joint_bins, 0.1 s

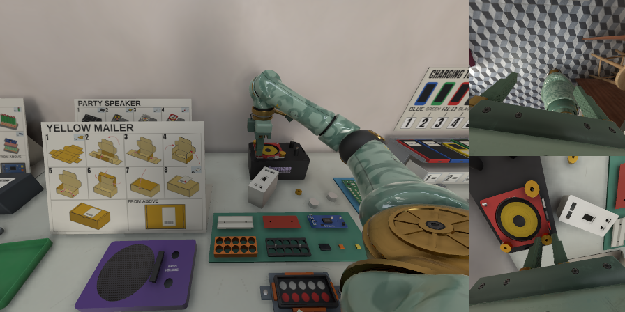R joints 74 69 -39 92 139 -147 -150, 498 -479 941, 1 0 -100, -72 70 -1, 19. L joints 64 137 -55 135 139 -87 64, 239 479 958, 1 0 -100, 57 -82 1, 110. Torso joints 210. Base. Head -44 34. Camera 188 -61 1261, 60 -58 -56, -69 -72 0

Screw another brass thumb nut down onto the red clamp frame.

131 127 124 126 128 127 135 0 128 128 128 128 128 128 128 255 128 128 128 128 128 128
